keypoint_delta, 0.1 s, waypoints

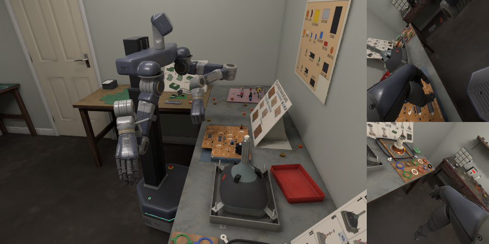R -210 528 646, 0 100 0, 14 0 -99, 96, tips 15 -12 123, 21 106 124, 4 106 125, -13 107 122, -28 104 102. L 41 584 1088, 9 99 9, 18 -10 98, 15, tips 15 -26 124, 15 -68 125, 7 -44 74, -10 -40 66, -21 -39 59. Base. Camera 1443, -3 46 89, 100 6 0

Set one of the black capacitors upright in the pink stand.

R500500499500500501500501501 L499500499503499506501501497t500501500i500500500m500500500r500500499l500500500 B461392500
